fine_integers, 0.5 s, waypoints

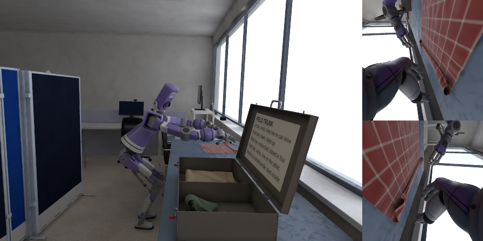R 816 -174 78, 84 5 -54, 1 99 11, 47, tips 15 16 124, 21 78 125, 4 78 125, -12 78 122. L 793 146 76, 83 5 -55, -9 99 -4, 46, tips 15 -16 124, 21 -78 125, 4 -78 125, -13 -78 122. Base. Camera 307 -2294 543, 1 99 -12, 100 -1 3
81607,-17442,7767,741,21422,1085,4710,1453,1605,12418,2103,7838,12539,433,7791,12507,-1232,7844,12184,79346,14634,7593,-1232,21482,63,4640,1492,-1623,12428,2124,-7770,12526,406,-7755,12482,-1251,-7829,12197,0,0,0

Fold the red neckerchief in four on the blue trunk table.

80871,-17543,8018,1408,21894,1263,6458,1455,764,12416,2105,8643,12540,433,8610,12507,-1234,8693,12185,78647,14715,7962,-2023,21854,-82,6473,1493,-731,12427,2125,-8609,12523,405,-8599,12481,-1252,-8670,12194,0,-7,0
